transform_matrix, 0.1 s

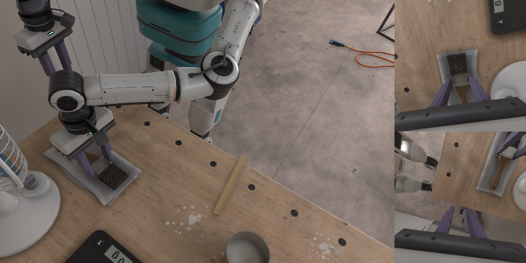R 467 -83 115, 0 0 -100, 99 15 0, 38. L 579 156 33, -1 0 -100, 100 -3 -1, 50. Camera 769 559 665, -53 -33 -78, -57 82 5
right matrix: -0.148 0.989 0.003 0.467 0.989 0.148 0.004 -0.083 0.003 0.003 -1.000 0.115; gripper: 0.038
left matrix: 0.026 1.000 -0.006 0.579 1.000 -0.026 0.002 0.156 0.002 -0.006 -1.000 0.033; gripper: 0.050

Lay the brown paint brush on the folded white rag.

right matrix: -0.148 0.989 0.003 0.467 0.989 0.148 0.004 -0.084 0.004 0.003 -1.000 0.115
left matrix: 0.026 1.000 -0.004 0.579 1.000 -0.026 0.000 0.156 0.000 -0.004 -1.000 0.027; gripper: 0.040
